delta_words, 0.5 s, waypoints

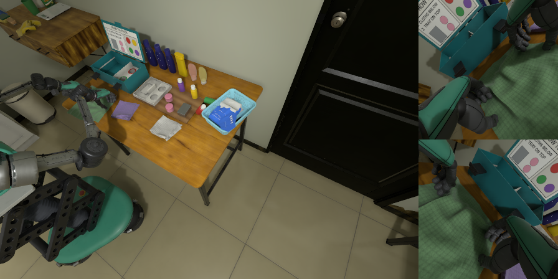R -644 801 744, 0 100 1, 17 -1 99, 34, tips 15 22 124, 21 71 125, 4 71 125, -13 72 122, -28 74 109. L -809 801 804, -1 100 1, -66 0 -75, 34, tips 15 -22 124, 21 -71 125, 4 -71 125, -13 -72 122, -28 -74 109. Base. Camera 1528, -6 86 51, 100 7 0

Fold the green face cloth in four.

R down 4 tipnear 1 close 13t501506500i500493500m500493500r500489500l500490500 L down 3 tipaway 0 close 16t500492500i500508500m500509500r500510500l501510500 B500500500
